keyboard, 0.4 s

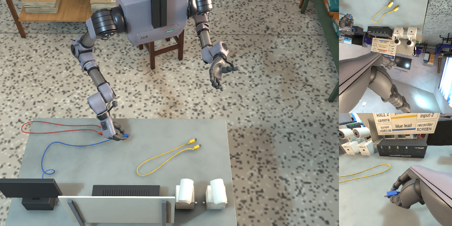R -215 1547 978, 61 79 8, -6 14 -99, 0, tips 13 36 124, 21 56 126, 5 43 65, -12 41 57, -27 38 53. L 277 1270 1118, 39 -50 -78, 65 -45 61, 96, tips 15 12 123, 26 -105 124, 5 -106 125, -16 -106 122, -40 -102 103. Base. Camera 1605, 1 81 59, 100 -1 0

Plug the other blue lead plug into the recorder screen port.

R> a1 r2 s6 i2 e2 l1 thumb 1 -1 1 middle 0 1 -1 ring 0 1 -1 little 0 1 -2
